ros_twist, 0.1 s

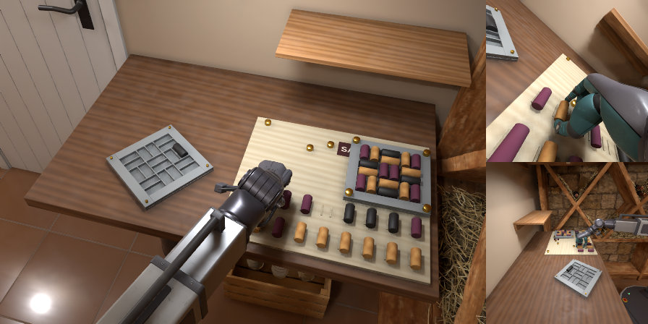R 672 -343 892, 13 -2 -99, 96 -26 13, 22, tips 15 18 123, 15 74 123, 6 36 87, -8 31 78, -18 32 70. Base. Camera 42 -300 1725, 66 1 -75, 1 -100 0

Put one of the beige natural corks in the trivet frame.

twist: {linear: {x: 0.000, y: 0.000, z: 0.000}, angular: {x: 0.00, y: 0.00, z: 0.00}}
gripper: {position: 0.009}
thumb: {thumb_x: 0.000, thumb_y: 0.045, thumb_z: 0.002}
index: {index_x: 0.008, index_y: -0.049, index_z: -0.009}
middle: {middle_x: 0.001, middle_y: -0.011, middle_z: -0.023}
ring: {ring_x: 0.000, ring_y: -0.009, ring_z: -0.025}
little: {little_x: 0.007, little_y: -0.005, little_z: -0.029}
cmd_vel: {linear: {x: 0.000, y: 0.000}, angular: {z: 0.00}}
